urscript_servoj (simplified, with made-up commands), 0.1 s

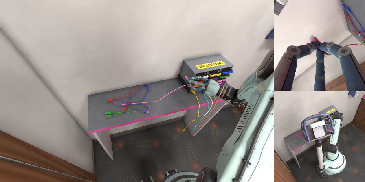R joints 53 44 106 87 92 98, 452 -233 1017, 76 64 -10, -64 72 -27, 2, tips 0 -10 148, 6 6 146, -5 6 146. Torso joints 278. Base. Head -15 50. Camera 47 190 1524, 62 -17 -77, -26 -97 0
servoj([0.9293, 0.7761, 1.8564, 1.5244, 1.5997, 1.7180])
rq_move(252)
set_thumb([0.000, -0.010, 0.148])
set_index([0.006, 0.006, 0.146])
set_middle([-0.005, 0.006, 0.146])
set_torso([0.278])
set_base([0.000, 0.000, 0.0000])
set_head([-0.2634, 0.8733])

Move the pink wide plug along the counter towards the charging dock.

servoj([0.9444, 0.7364, 1.8586, 1.5065, 1.5770, 1.7172])
rq_move(255)
set_thumb([0.000, -0.004, 0.145])
set_index([0.002, 0.000, 0.143])
set_middle([0.004, -0.007, 0.137])
